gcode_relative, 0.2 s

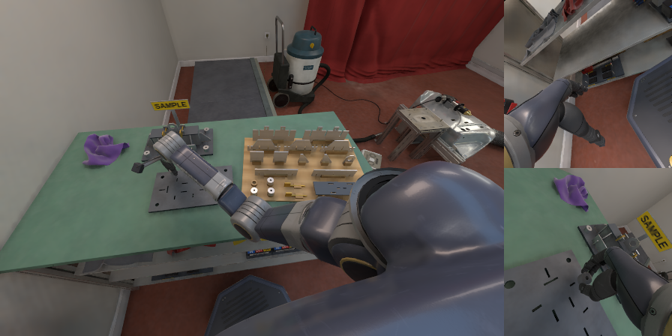R 629 37 927, 0 0 -100, 97 22 0, 17, tips 15 29 124, 24 61 126, 7 60 125, -10 43 56, -22 42 51. L 92 272 522, 0 0 -100, -100 0 0, 96, tips 15 12 123, 21 -106 124, 4 -106 125, -13 -107 122, -28 -104 102. Base. Head -28 52. Camera 98 -34 1505, 54 -29 -79, -47 -88 0

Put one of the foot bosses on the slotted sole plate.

T1 G91 G1 X20.4 Y32.0 Z-6.7 A-0.2 B0.4 C-2.1 S2.1
T2 G91 G1 X0.0 Y0.3 Z-0.2
